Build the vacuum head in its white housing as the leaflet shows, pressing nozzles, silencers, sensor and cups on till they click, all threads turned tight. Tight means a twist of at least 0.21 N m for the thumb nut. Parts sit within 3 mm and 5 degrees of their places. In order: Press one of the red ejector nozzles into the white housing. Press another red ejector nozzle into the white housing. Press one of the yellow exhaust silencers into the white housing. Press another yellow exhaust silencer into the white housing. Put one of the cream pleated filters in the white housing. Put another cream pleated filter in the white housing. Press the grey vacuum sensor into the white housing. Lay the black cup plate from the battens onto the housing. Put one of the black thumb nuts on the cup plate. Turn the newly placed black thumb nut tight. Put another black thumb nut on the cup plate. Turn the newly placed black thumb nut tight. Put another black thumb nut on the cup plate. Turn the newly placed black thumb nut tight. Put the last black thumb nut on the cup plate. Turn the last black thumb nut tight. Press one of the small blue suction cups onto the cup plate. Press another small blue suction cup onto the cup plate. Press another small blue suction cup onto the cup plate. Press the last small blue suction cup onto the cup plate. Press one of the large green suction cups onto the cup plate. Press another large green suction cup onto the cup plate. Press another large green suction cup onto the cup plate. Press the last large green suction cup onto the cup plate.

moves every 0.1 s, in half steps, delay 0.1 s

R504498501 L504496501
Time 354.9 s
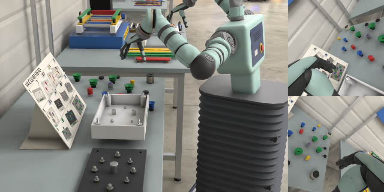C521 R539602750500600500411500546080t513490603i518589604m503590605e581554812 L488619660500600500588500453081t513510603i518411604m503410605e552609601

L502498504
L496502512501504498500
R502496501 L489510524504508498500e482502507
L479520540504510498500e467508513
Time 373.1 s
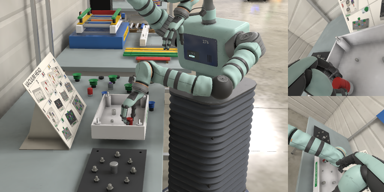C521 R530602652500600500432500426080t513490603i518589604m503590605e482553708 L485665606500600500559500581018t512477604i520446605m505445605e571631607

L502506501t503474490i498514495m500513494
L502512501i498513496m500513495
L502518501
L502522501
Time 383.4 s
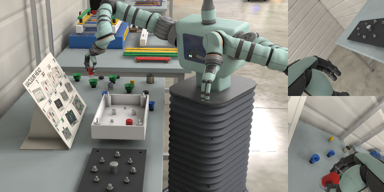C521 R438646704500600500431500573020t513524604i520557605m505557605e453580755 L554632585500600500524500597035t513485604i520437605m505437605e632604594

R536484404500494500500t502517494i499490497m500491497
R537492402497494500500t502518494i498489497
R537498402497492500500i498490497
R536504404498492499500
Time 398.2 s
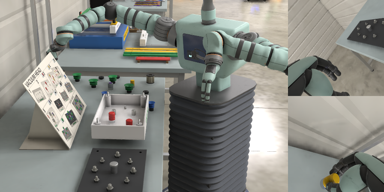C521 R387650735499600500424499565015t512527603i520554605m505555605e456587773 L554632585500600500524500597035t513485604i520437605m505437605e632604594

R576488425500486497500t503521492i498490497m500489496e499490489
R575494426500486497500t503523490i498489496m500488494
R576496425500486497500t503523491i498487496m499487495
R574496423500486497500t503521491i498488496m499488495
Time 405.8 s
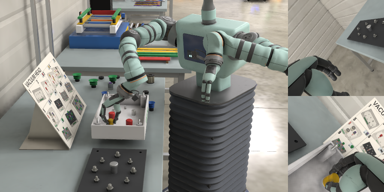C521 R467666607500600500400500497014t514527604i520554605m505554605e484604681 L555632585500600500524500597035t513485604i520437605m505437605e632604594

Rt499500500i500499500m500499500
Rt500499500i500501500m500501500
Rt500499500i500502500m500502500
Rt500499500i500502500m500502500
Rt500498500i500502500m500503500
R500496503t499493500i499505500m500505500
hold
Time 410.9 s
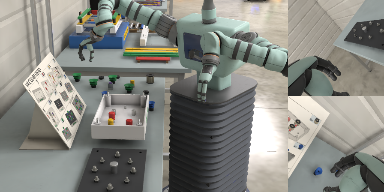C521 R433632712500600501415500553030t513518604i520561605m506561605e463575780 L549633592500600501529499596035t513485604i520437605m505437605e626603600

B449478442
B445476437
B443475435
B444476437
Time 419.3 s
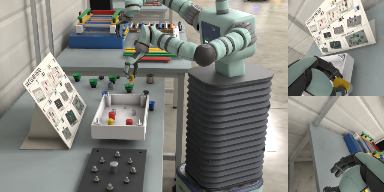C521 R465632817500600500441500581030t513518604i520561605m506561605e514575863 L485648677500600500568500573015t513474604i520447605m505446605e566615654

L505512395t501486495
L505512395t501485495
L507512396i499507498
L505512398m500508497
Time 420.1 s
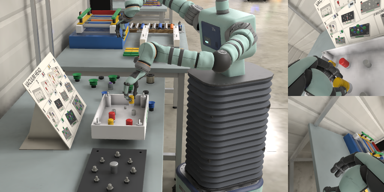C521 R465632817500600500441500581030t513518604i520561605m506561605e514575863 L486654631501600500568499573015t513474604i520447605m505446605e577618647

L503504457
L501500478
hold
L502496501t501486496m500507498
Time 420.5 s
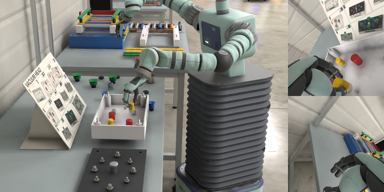C521 R465632817500600500441500581030t513518604i520561605m506561605e514575863 L486656622500600500569500572015t513474604i520447605m505446605e577618647

hold
hold
Lt501487496i498506498m500507497
Lt500489496m500506497
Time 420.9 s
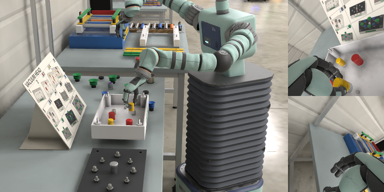C521 R465632817500600500441500581030t513518604i520561605m506561605e514575863 L486655622500600500569500572015t513474604i520447605m505446605e577618647

L500496503t500490497i499505499m500505498
Lt500491497
L502496504t501487496i499506498m500506498
hold
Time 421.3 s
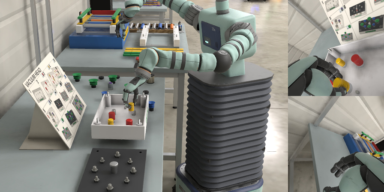C521 R465632817500600500441500581030t513518604i520561605m506561605e514575863 L486655622500600500569500572015t512474604i520447605m505446605e577618647

Lt501488496
L503498500
L503504500t501486496i499507498m500507497
L503512502t501485495m500508497
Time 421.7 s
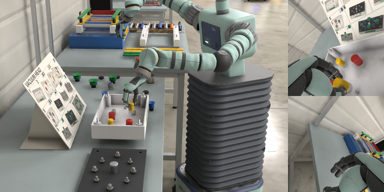C521 R465632817500600500441500581030t513518604i520561605m506561605e514575863 L486656622500600500569500572015t512474604i520447605m505446605e577618647

L503522502t501484495i499508498
L504530501
L504524501t501485495
L504516501t501486496i498507498m500507497
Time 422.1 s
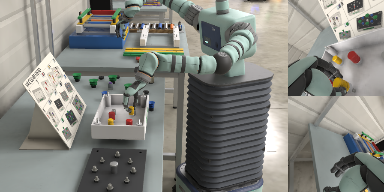C521 R465632817500600500441500581030t513518604i520561605m506561605e514575863 L486662622500600500569500572015t512474604i520447605m505446605e577621647

L503510502t501488496i498506498
L503508502t501489497i499505498m500506498
L502506501t501490497m500505498
L502506501
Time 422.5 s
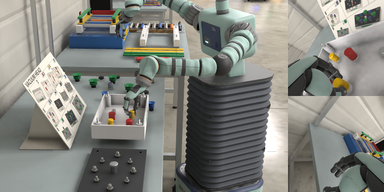C521 R465632817500600500441500581030t513518604i520561605m506561605e514575863 L487665622500600500569500572015t512474604i520447605m505446605e577622648

Lt501488497m500506498
Lt502487496i499506498m500507497
Lt502486495i499507498
hold
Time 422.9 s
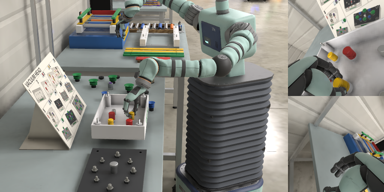C521 R465632817500600500441500581030t513518604i520561605m506561605e514575863 L487666622500600500569500572015t512474604i520447605m505446605e577623648

Lt502484495i498508498m500508497
Lt502478491i498511496m499511495
hold
L503502500t503477491i498512496m499512495
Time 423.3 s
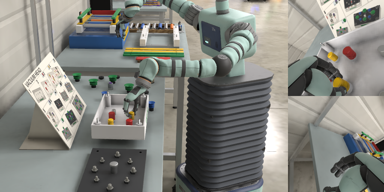C521 R465632817500600500441500581030t513518604i520561605m506561605e514575863 L487666622500600500569500572014t512473604i520447605m505446605e577623648

L503506500t503477491
L502510501
L503514502
L504520501
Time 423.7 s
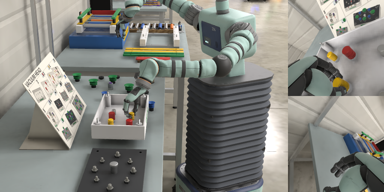C521 R465632817500600500441500581030t513518604i520561605m506561605e514575863 L486666622499600500569501572014t512473604i520447605m504447605e577623648

L503524500
hold
hold
L501516498
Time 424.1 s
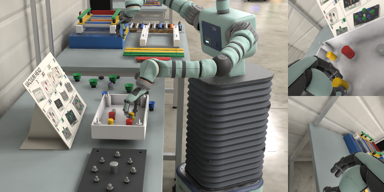C521 R465632818500600500441500581030t513518604i520561605m506561605e514575863 L487667623499600499569501572014t512473604i520447605m504447604e577624648

L501510498
L503500500
L503492500
hold
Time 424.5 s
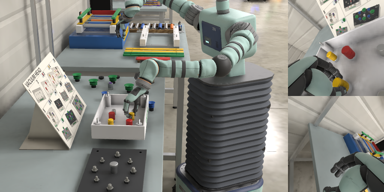C521 R465632817500600500441500581030t513518604i520561605m506561605e514575863 L486666622500600500569500572014t512474604i520447605m504447605e577623648

hold
Lt503475490i499510497
L502494501
Lt502481493i499508497m500509496
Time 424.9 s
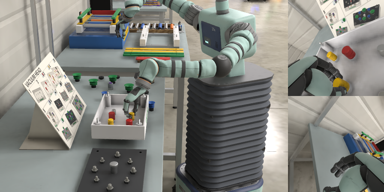C521 R465632817500600500441500581030t513518604i520561605m506561605e514575863 L486666622500600500569500572014t513474604i520448605m504447605e577623648

Lt500494498i499503499m500503499
Lt500501500i499499500m500499500
Lt500501500i499498500m500499500
Lt500501500i500498500m500498500
Lt500501500i500498500m500498500
Lt500506500i500495500m500494500
Lt500507500i500495500m500494500
Lt500505500i500496500m501496500
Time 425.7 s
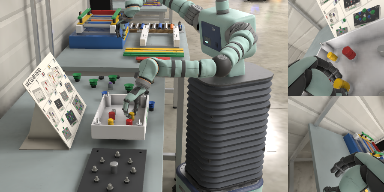C521 R465632817500600500441500581030t513518604i520561605m506561605e514575863 L486666622500600500569500572025t512479604i520443605m504442605e577623648

Li500497500
hold
hold
hold
L504486501
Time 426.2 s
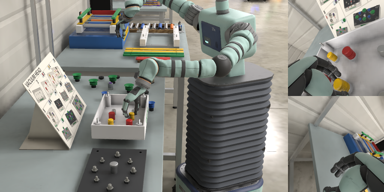C521 R465632817500600500441500581030t513518604i520561605m506561605e514575863 L486666622500600500569500572031t512483604i520439605m505439605e577623648

L503472502
L502450507
L505434514500502500500t501502500i500497500m500497500
L508434532500506500500t501508500i500492500m500491500
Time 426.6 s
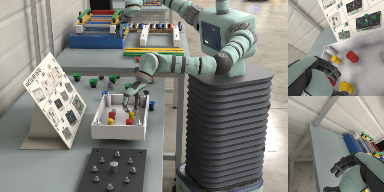C521 R465632817500600500441500581030t513518604i520561605m506561605e514575863 L487657624500600500569500572032t512483604i520438605m505439605e578619647

L510442553500508500500t500513500i500487500m500486500
L511456574500508500500e505480494
L513470591501508498500t500507500
L517484599501510498500
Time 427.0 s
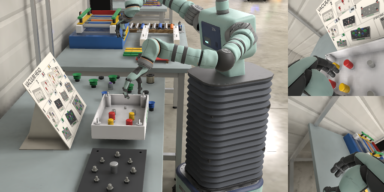C521 R465632817500600500441500581030t513518604i520561605m506561605e514575863 L489647639500600499574501568057t512495605i520426605m505425605e580615645

L516494603501510498500
L516504603501510498500
L515508602503510500500
L516510603503510500500
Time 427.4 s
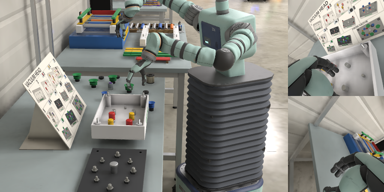C521 R465632817500600500441500581030t513518604i520561605m506561605e514575863 L492648661499600500578501562059t513496605i520425605m505425605e578616646

L516512603501510498500
L516514603501510498500
L515512602501510498500
L516510601500510500500
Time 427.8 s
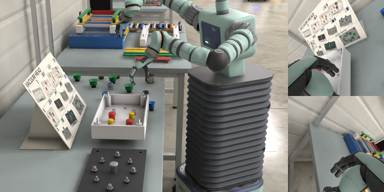C521 R465632817500600500441500581030t513518604i520561605m506561605e514575863 L495651684500600500583500556059t513496605i520425605m505425605e572618650

L516512601500510500500
L516512601501510498500
L516512601501510498500
L516510601502510501500
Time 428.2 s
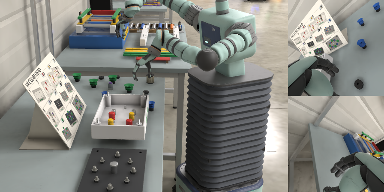C521 R465632817500600500441500581030t513518604i520561605m506561605e514575863 L498654706500600499587500550059t513496605i520425605m505425605e562619658

L516510601502510501500
L517510599501510498500
L517510599501510498500
L517512599500510500500e459510567
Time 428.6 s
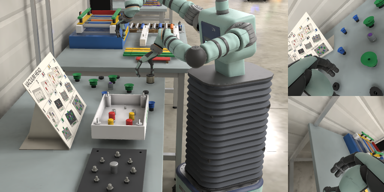C521 R465632817500600500441500581030t513518604i520561605m506561605e514575863 L500657728500600500590500543059t513496605i520425605m505425605e552619670

L517512599502510501500e462512572
L517510599502510501500e465510574
L519510600500510500500
L517512599501510498500
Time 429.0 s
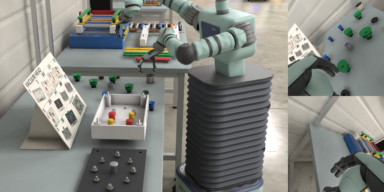C521 R465632817500600500441500581030t513518604i520561605m506561605e514575863 L503661751500600499593500536059t513496605i520425605m505425605e544620687

L516510598502510501500
L516508591502508501500
L514508577502508501500
L511504554502506501500e499516544
